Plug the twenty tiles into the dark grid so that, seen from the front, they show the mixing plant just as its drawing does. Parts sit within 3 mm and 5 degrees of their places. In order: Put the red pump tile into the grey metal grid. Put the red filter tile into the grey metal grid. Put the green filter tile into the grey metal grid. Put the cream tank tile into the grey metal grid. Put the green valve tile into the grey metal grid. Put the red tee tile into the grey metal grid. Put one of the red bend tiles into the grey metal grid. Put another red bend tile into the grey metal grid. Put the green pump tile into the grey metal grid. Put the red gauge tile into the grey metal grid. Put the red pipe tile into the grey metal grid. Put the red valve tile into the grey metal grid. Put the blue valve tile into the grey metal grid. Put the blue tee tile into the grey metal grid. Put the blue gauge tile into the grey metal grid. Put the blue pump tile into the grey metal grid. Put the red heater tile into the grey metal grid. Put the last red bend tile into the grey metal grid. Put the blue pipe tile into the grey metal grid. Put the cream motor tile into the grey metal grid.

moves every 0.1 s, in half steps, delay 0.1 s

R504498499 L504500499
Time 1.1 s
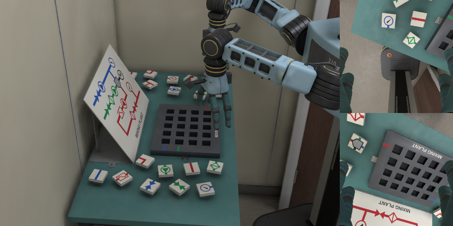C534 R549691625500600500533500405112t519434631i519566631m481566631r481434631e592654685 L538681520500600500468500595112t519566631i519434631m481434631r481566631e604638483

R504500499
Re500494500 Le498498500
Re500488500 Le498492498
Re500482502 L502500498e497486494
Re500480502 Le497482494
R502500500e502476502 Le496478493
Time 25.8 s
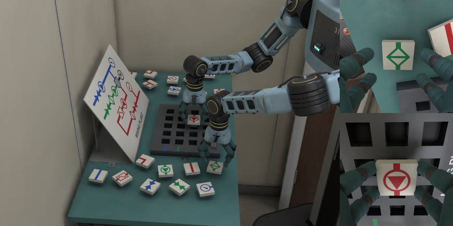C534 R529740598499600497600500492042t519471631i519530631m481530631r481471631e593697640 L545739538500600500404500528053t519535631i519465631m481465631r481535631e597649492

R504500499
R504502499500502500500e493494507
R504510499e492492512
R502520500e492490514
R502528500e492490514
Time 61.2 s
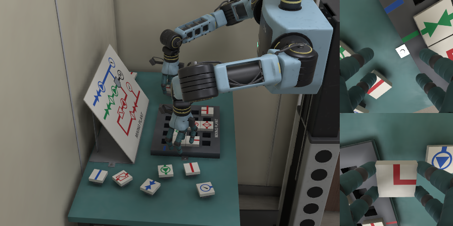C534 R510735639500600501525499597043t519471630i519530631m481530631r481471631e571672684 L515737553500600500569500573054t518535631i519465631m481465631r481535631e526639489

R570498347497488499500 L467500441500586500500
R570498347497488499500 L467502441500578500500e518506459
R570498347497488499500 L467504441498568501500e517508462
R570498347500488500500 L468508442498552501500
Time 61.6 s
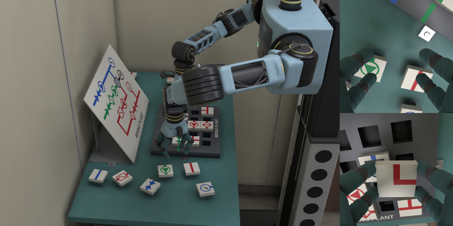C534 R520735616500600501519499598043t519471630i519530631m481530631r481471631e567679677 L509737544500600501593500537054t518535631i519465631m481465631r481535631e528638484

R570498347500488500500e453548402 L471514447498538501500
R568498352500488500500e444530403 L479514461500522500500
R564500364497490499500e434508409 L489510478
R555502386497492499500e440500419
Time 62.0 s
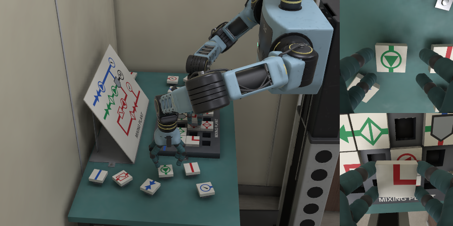C534 R533735587500600501511499599043t519471630i519530631m481530631r481471631e556688657 L504740535500600501599500511054t518535631i519465631m481465631r481535631e531639479

R544506413e462502432
R529506443499496498500
R515504470
hold
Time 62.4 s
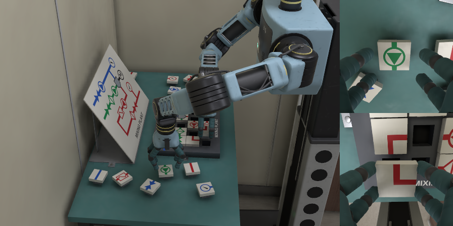C534 R539736573500600501508499600043t519471630i519530631m481530631r481471631e551688648 L503740534500600501599500510054t518535631i519465631m481465631r481535631e531640478

R502500499498500501500
hold
hold
hold
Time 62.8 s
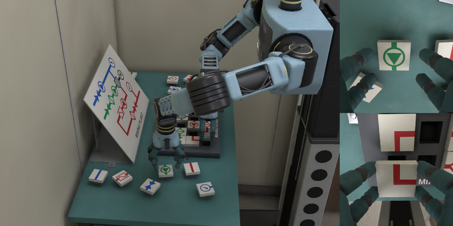C534 R540736571500600500508500600043t519471630i519530631m481530631r481471631e551689647 L503740534500600500599500510054t518535631i519465631m481465631r481535631e531640478

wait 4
R500514504 L498510501
R499528505500498500500 L496522500e499526505
R499536505 L497532499e500536504
R502534503 L499534498e503536501
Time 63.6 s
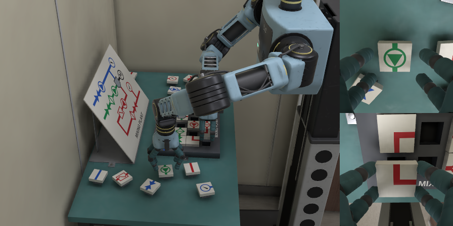C534 R540739572500600500508500600043t519471630i519530631m481530631r481471631e551689647 L503742534500600500599500510054t518535631i519465631m481465631r481535631e531641479

R504534502 L502530499
R503532501 L500522500
R501524502
R501512502 L501504502
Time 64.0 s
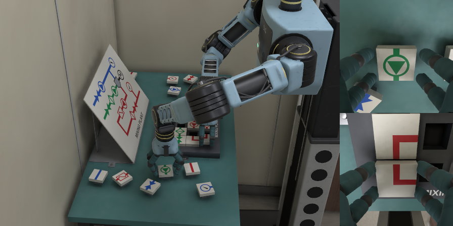C534 R540745572500600500507500600042t519471630i519530631m481529631r481471631e553690647 L503747533500600500599500510054t518535631i519465631m481465631r481535631e531646479

hold
hold
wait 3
L502498503
hold
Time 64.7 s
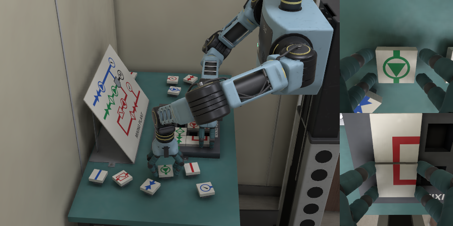C534 R540746572500600500507500600042t519471630i519530631m481529631r481471631e553690647 L502748534500600500599500510054t518535631i519465631m481465631r481535631e531646480

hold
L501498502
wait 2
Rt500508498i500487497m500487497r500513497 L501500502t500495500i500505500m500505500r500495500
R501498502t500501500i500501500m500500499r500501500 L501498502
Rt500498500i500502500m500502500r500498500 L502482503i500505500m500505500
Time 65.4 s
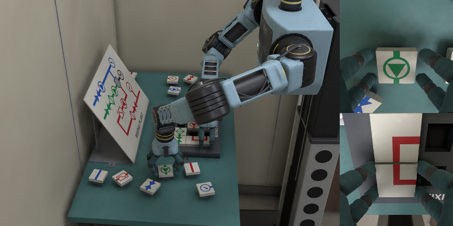C534 R540746572500600500507500600043t519471630i519530631m481530631r481471631e553690647 L502748534500600500599500510052t518534631i519466631m481466631r481534631e531646480

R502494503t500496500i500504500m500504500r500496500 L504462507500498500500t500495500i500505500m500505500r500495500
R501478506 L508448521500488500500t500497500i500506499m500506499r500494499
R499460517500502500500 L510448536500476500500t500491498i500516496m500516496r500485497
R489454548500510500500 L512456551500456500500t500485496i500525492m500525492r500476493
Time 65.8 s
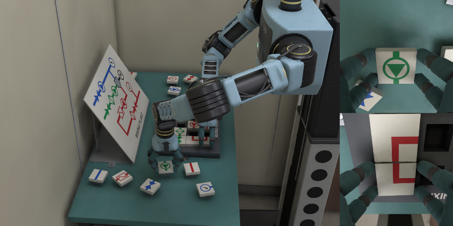C534 R539745572500600500507500600050t519467630i519533631m481533631r481467631e553690648 L503743535500600501599500512045t518530631i519469631m481469631r481531631e531644479

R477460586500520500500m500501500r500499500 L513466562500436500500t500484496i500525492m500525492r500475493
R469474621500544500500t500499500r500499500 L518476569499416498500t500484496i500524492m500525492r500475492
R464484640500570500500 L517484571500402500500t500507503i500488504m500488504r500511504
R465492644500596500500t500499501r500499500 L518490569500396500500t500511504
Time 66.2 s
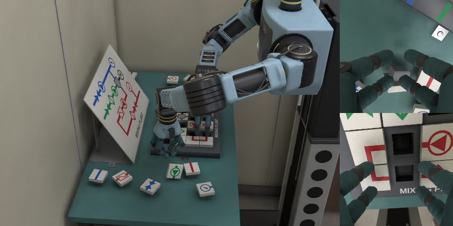C534 R536738584500600500519500598052t519466630i519534631m481534631r481466631e555686659 L505736545500600500589500545007t518515627i519492624m481492624r481509625e529642483

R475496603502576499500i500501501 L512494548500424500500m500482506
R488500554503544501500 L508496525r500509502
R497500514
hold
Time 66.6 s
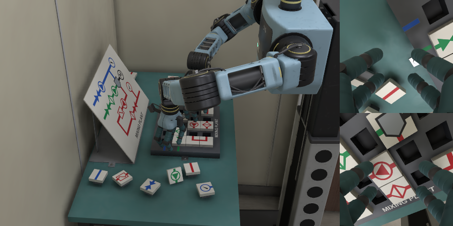C534 R531737604500600499559501581053t519465631i519535631m481534631r481465631e563681673 L507735554500600500559500581034t518526631i519475630m481475631r481524631e527644489

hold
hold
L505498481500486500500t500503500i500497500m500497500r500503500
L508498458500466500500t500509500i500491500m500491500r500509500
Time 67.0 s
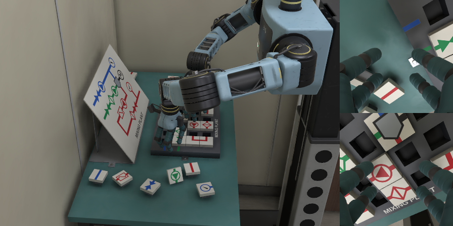C534 R531737604500600500560500580054t519465631i519535631m481534631r481465631e563681673 L507735554500600500558500581035t518526631i519474631m481474631r481526631e527644489

L510500438500434500500m500491500
L513500427500406500500
L512500423500388500500
L513500425500384500500
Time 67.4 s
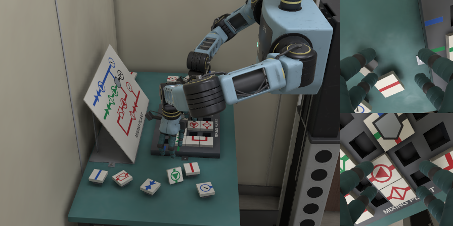C534 R531737604500600500560500580054t519465631i519535631m481534631r481465631e563681673 L508735545500600500529500596051t518534631i519467631m481466631r481534631e530644481

L514500429499404498500
L512500437497430499500e531492454
L508500458497462499500
hold
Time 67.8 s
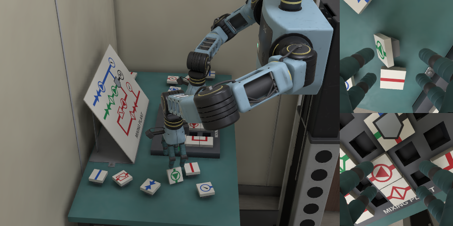C534 R531737603500600500560500580054t519465631i519535631m481534631r481465631e563681673 L510735533500600500470500595053t518535631i519466631m481465631r481535631e536644470

hold
L502498499500500500500
hold
hold
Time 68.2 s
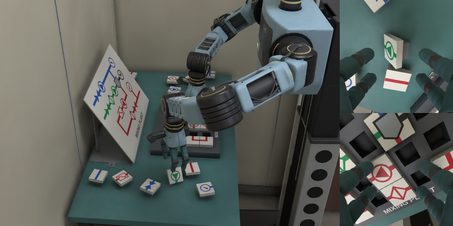C534 R531737604500600500560500580054t519465631i519535631m481534631r481465631e563681673 L510735530500600500463500593053t518535631i519466631m481465631r481535631e537643469

hold
hold
L497510514
L491522524
L493530523
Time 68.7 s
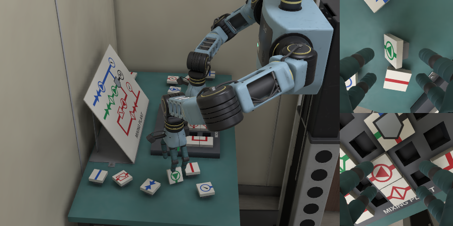C534 R531737603500600500560500580054t519465631i519535631m481534631r481465631e563681673 L510736531500600500463500593053t518535631i519466631m481465631r481535631e537644469

L497530514
L500532504
L503532501
L500526504
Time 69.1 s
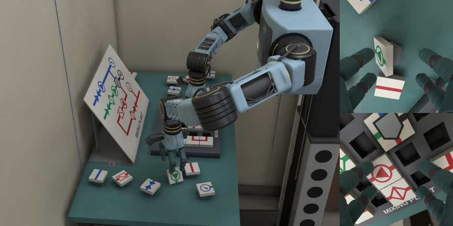C534 R531737604500600500560500580054t519465631i519535631m481534631r481465631e563681673 L509741534500600500463500593053t518535631i519466631m481465631r481535631e535647473

L495516512
L493502520
L490494527
L491492531
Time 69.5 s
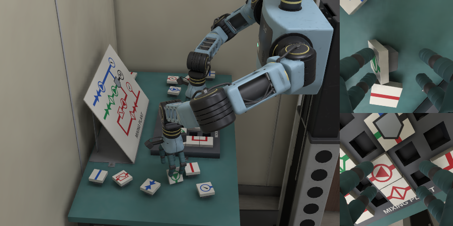C534 R531737603500600500560500580054t519465631i519535631m481534631r481465631e563681673 L508745535500600500463500593053t518535631i519466631m481465631r481535631e534649476

L489494532
L489498532
L491500531
L493494520
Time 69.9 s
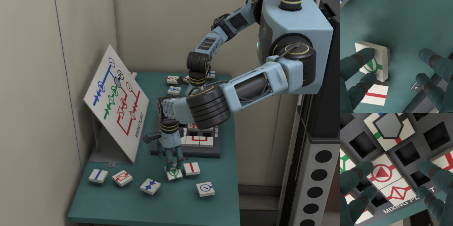C534 R531737604500600500560500580054t519465631i519535631m481534631r481465631e563681673 L506744541500600500463500593053t518535631i519466631m481465631r481535631e531650480

L500484507
L506478487
L515478470
L518486459
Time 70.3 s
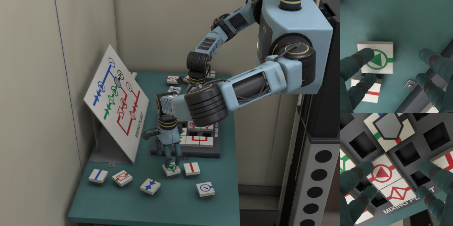C534 R531737604500600500560500580054t519465631i519535631m481534631r481465631e563681673 L505742543500600500463500593053t518535631i519466631m481465631r481535631e531649481

L518492457
L514498469
hold
hold
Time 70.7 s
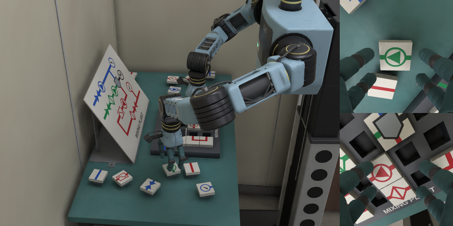C534 R531737603500600500560500580054t519465631i519535631m481534631r481465631e563681673 L508740536500600500463500593053t518535631i519466631m481465631r481535631e534647475

hold
hold
hold
L503498498
hold
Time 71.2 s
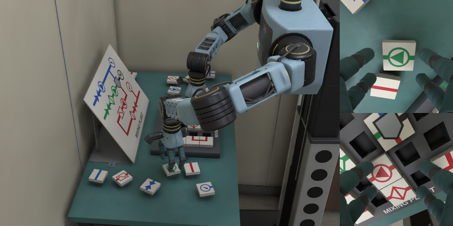C534 R531737604500600500560500580054t519465631i519535631m481534631r481465631e563681673 L508740535500600500463500593053t518535631i519466631m481465631r481535631e534647474

hold
L502500499
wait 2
Le502508499
Le513530490
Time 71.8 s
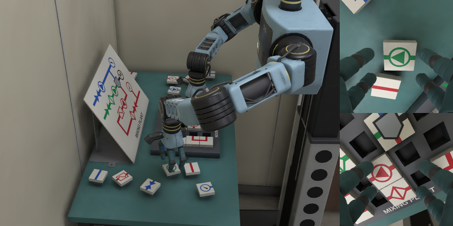C534 R531737604500600500560500580054t519465631i519535631m481534631r481465631e563681673 L508740535500600500463500593053t518535631i519466631m481465631r481535631e534647474

Le523552484
Le531564482
Le534570487
Le536570490
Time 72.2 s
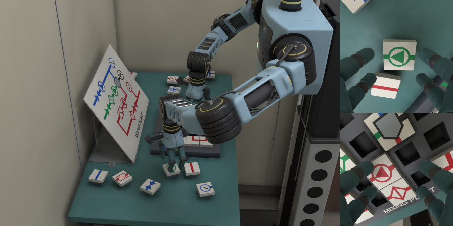C534 R531737604500600500560500580054t519465631i519535631m481534631r481465631e563681673 L508740535500600500464500593053t518535631i519466631m481465631r481535631e537654472

Le527554495
hold
hold
hold
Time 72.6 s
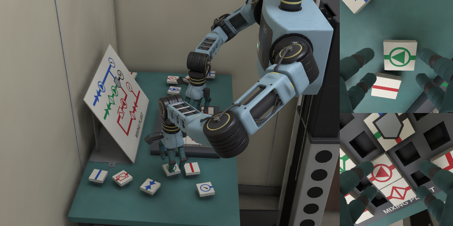C534 R531737603500600500560500580054t519465631i519535631m481534631r481465631e563681673 L508740535500600500463500593053t518535631i519466631m481465631r481535631e542664470

hold
R496498521500514500500
R490498546500534500500 L501500502
R480500579500566500500 L501502502
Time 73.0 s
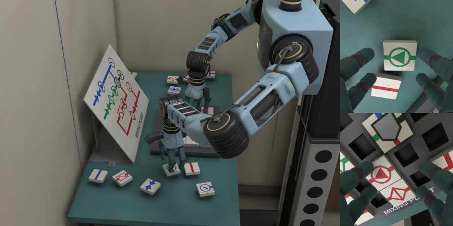C534 R531737605500600500563500577054t519465631i519535631m481534631r481465631e563681674 L508740535500600500463500593053t518535631i519466631m481465631r481535631e542664470

R475500606500594500500 L502502503
R468500631500616500500 L502502503500502500500
R463498645500628500500
R463498652500634500500 L501502502
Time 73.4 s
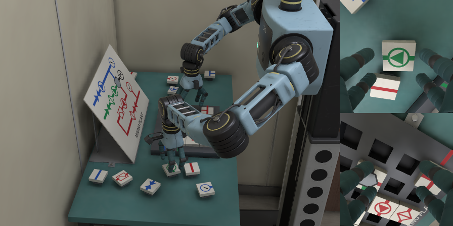C534 R526737624500600499595500531054t519465631i519535631m481534631r481465631e571674683 L508741536500600500464500593053t518535631i519466631m481465631r481535631e542664471

R461498654501636502500 L501502502
R461498654503636501500 L501502502
R459498655503636501500 L501500502
R461498654502636499500 L501500502499502503500
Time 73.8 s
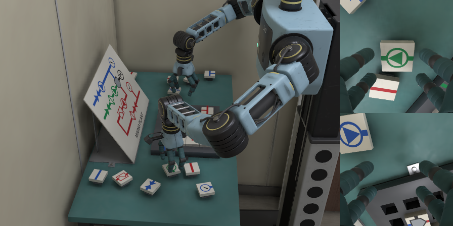C534 R519737650500600499588500452054t519465631i519535631m481534631r481465631e580663691 L508741536500600500464500593053t518535631i519466631m481465631r481535631e542664471

R460498652500636500500 L501504502
R463500645501630502500 L501516502
R467502632503622501500 L503530501500500500500
R476508605503596501500 L502534499
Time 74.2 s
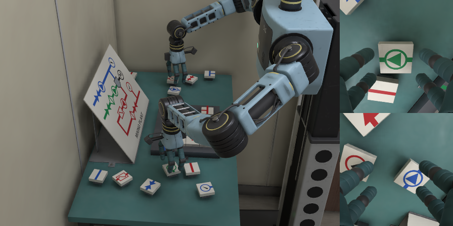C534 R512738676500600499526499404054t519465631i519535631m481534631r481465631e583657694 L507743537499600500465500594053t518535631i519466631m481465631r481535631e542665472

R484514575503568501500 L501530497
R491512540503536501500 L501518497
R498506515
L503502498
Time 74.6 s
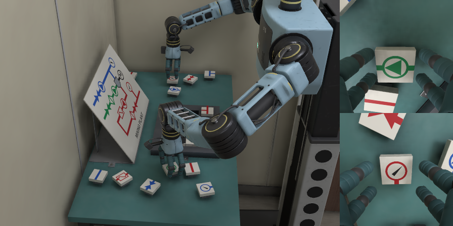C534 R509740689500600499487500401054t519465631i519535631m481534631r481465631e582659693 L507748537499600500465500594053t518535631i519466631m481465631r481535631e542667473

hold
R502498499500500500500
hold
hold
